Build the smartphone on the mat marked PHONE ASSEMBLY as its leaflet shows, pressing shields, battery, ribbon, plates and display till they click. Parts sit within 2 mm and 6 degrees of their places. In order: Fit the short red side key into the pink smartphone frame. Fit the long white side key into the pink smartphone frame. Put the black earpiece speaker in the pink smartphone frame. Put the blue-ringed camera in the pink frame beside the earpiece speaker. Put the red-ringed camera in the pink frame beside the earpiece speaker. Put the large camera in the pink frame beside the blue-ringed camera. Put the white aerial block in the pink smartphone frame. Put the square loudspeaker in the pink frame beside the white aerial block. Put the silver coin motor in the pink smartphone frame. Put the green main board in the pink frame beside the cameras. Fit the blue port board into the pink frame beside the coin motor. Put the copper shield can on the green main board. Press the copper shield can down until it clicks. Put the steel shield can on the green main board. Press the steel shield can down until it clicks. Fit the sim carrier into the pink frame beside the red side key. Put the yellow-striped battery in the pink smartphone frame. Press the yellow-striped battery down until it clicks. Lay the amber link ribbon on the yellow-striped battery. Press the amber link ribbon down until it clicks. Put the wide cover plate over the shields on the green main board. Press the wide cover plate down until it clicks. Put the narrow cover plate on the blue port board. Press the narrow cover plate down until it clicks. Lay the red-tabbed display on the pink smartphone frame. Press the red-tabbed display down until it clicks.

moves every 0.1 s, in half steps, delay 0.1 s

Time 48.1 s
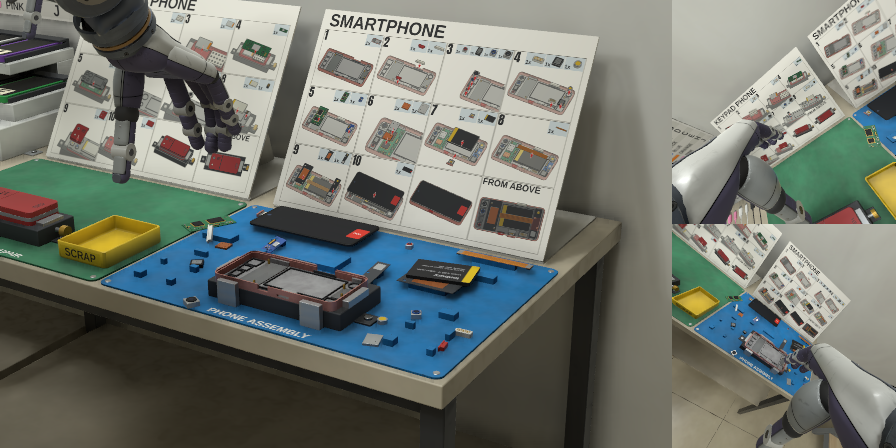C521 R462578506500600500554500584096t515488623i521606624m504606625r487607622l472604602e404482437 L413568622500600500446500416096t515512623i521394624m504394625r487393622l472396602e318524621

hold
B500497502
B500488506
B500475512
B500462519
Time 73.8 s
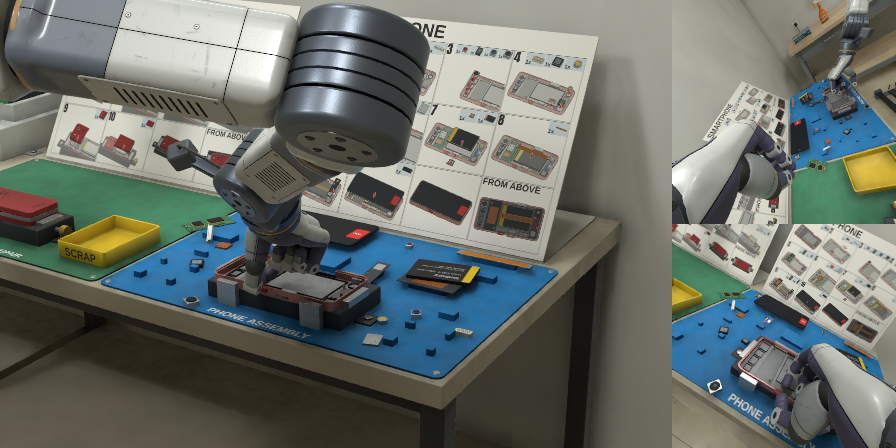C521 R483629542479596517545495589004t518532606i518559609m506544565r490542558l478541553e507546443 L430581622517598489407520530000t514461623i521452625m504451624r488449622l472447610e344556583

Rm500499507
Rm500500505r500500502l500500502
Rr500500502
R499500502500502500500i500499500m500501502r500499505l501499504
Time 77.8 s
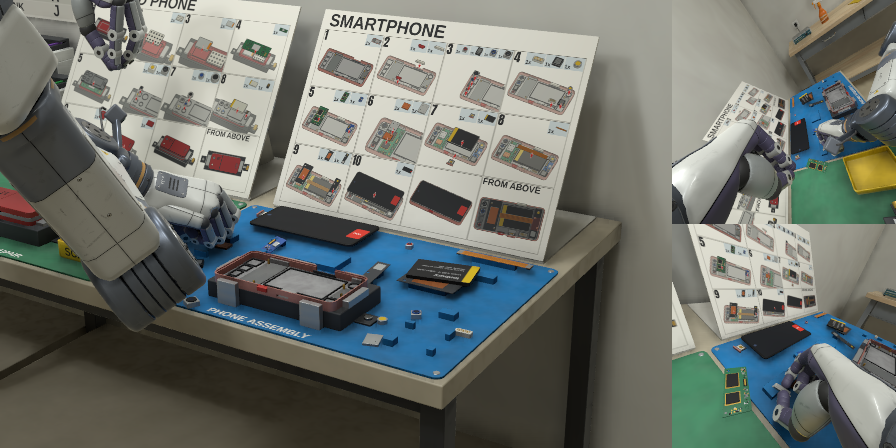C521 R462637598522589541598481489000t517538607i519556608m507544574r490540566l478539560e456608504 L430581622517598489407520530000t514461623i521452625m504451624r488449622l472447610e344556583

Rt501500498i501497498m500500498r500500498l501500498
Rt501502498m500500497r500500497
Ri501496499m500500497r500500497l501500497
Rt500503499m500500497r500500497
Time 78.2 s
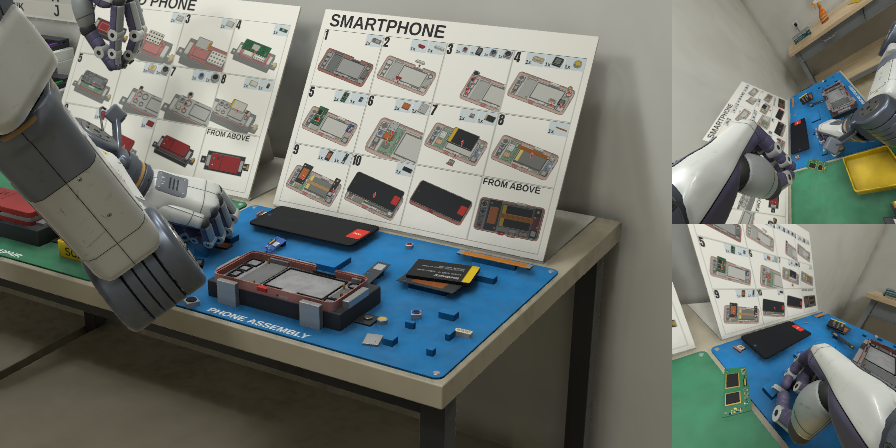C521 R462637598522589541598481489000t518537605i519554608m507544572r490540564l479539558e456608504 L430581622517598489407520530000t514461623i521452625m504451624r488449622l472447610e344556583

Ri500496498m500500497r500500497l501500498 Li501498500
Rm500500497r500500497l500500498
R500500500m500500497r500500497l500500498
R500492500m500500497r500501498l500501498
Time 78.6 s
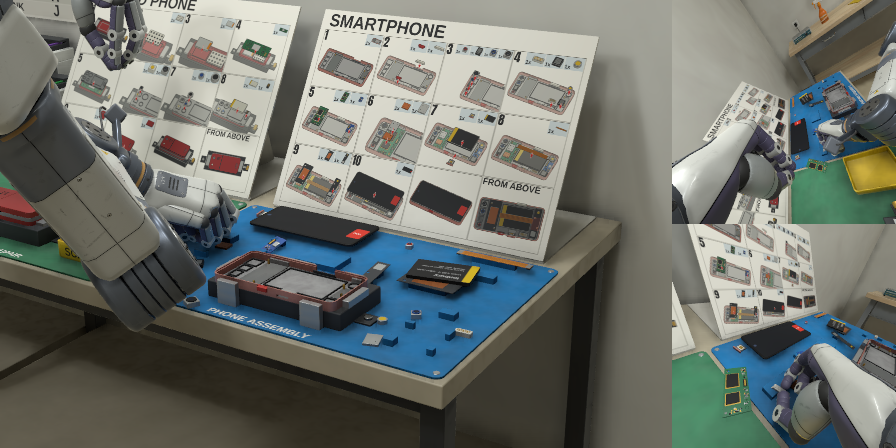C521 R462637598522589541598481489000t518536606i519554608m507544568r490540560l479539555e456608504 L430581622517598489407520530000t514461623i522452625m504451624r488449622l472447610e344556583

R503484499
R510472490496494498500e526492494
R521464477492486498500t501504499m500501499r500501499l500501499
R536466463486476497500
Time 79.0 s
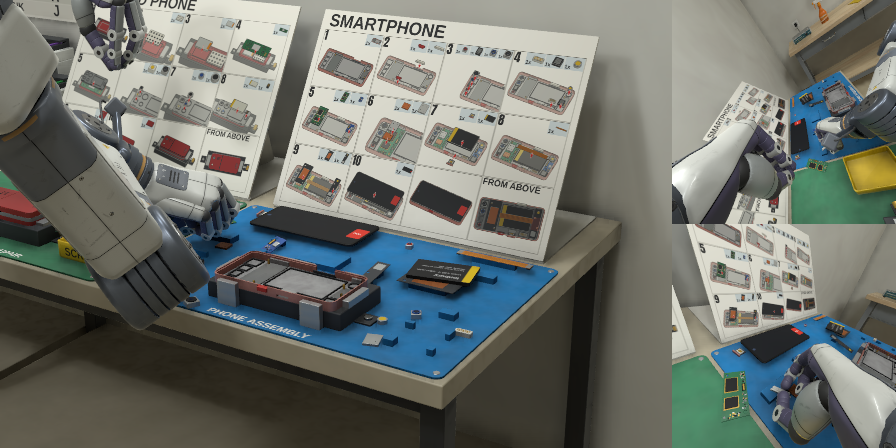C521 R463633597522589540598480492000t517536606i519554608m507544566r490541559l479541553e461606502 L430581622517598489407520529000t514461623i522452625m504451624r488449622l472447610e344556583

R549474451480466499500
R554482445479462498500
R554486445480460499500e584466427
R553490444479460500500e583456422
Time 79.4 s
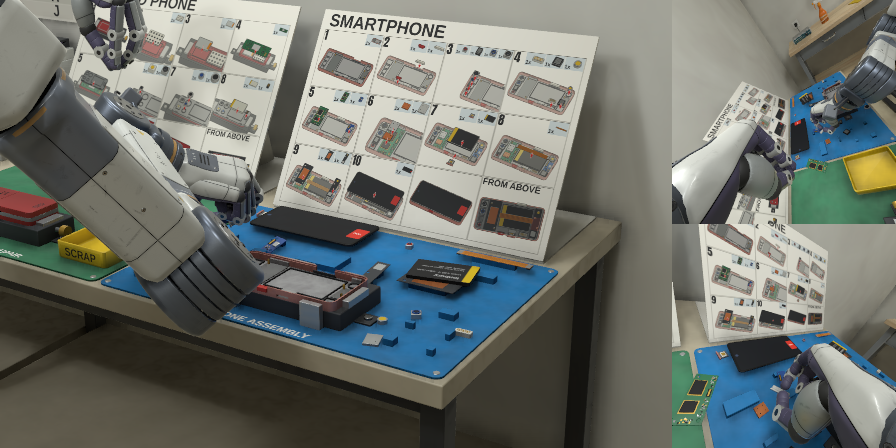C521 R473628586514594532596479519000t518536607i519554608m507545565r490541558l478541553e477602488 L430581622517598489407520530000t514461623i522452625m504451624r488449622l472447610e344556583

R555490443481460501500e578448419
R554494443483460502500e572442416
R555494443483458502500
R555496443484456505500
